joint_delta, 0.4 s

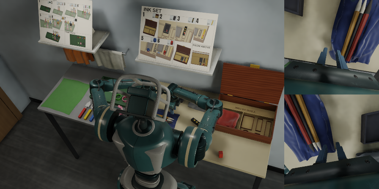R joints 75 6 -94 76 78 -79 -16, 460 41 41, 0 4 -100, 100 -4 0, 28. L joints 79 44 -99 97 82 -72 -36, 462 189 48, 0 -7 -100, -100 2 0, 28. Torso joints 429. Base. Camera -568 -419 1512, 56 36 -75, 39 -91 -15

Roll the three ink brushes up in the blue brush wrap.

R475519500503487538489499 L473482504478497533485500 B500500500
